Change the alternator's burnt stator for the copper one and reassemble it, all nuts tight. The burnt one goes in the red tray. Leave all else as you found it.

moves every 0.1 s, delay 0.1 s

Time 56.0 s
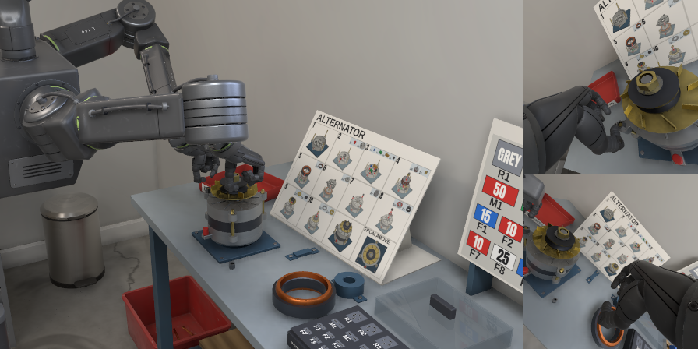C524 R491647567500600500578500563015t514520591i514559592m505537562r492533555l482533550e482578481 L467666622504600498448500415013t514479590i514443591m505464562r492467555l482467550e423577655

L499502500500503499500
L499506500500506499500
L499511500500511499500
L499515500500514499500
L500517501500512499500
L499518500500508500500
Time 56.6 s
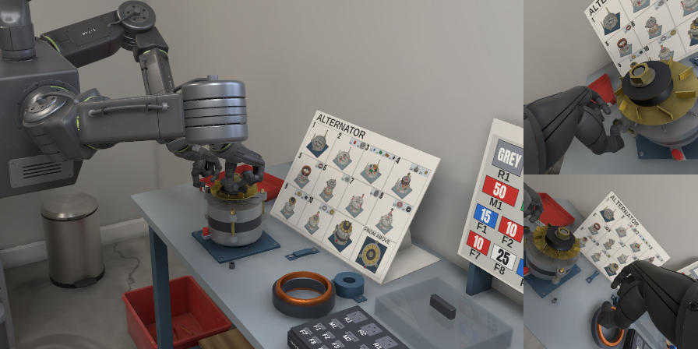C524 R491647567500600500578500563015t514520591i514559592m505537562r492533555l482533550e482578481 L467670622505600497438501422013t514479590i514443591m505464562r492467555l482467550e423579656

L499513500500504500500
hold
hold
Lt500497500i500503500
Lt500495500i500505500
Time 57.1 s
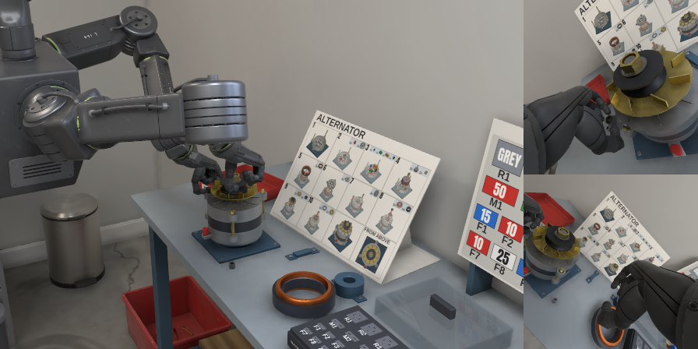C524 R491647567500600500578500563015t514520591i514559592m505537562r492533555l482533550e482578481 L468674622505600497434501425013t514479590i514443591m505464562r492467555l482467550e423582657

hold
Li501505500
Li501505500
Lt500499500i501505500
Lt500498500i500500499
Lt500499500i500499499
Lt501490494i502512493m500500499r500500499
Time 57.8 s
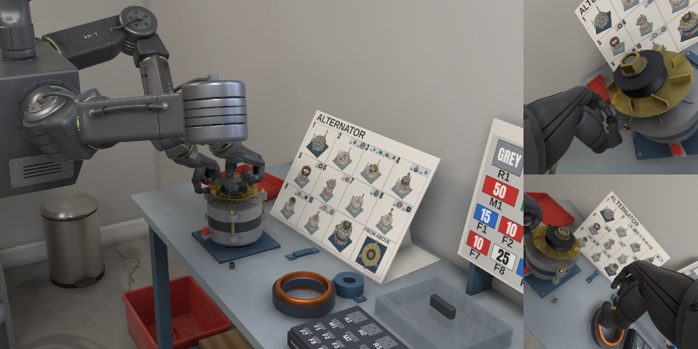C524 R491647567500600500578500563015t514520591i514559592m505537562r492533555l482533550e482578481 L467674622505600497434501425004t515473591i515449592m505464562r492467555l482467550e423582657

Lt503479486i505523484m500500498r500500498l500500498
Lt504473479i507527476m500500497r500500497l501500498
Lm500500497
Lt505472477i508528475m500500497r500500498l501499498
L499500500500497500500m500500497r500500498
L499500501500493500500r500500498l500500498e503501497
